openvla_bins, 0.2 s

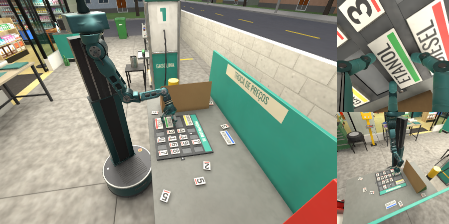R 15 72 1231, 2 80 60, -60 -47 65, 78, tips 0 -47 153, 42 24 153, -40 23 152. Base. Camera 819, -2 -80 -60

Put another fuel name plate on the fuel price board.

128 128 128 128 128 128 145 128 128 128 128 128 128 128 128 128 128 128 128
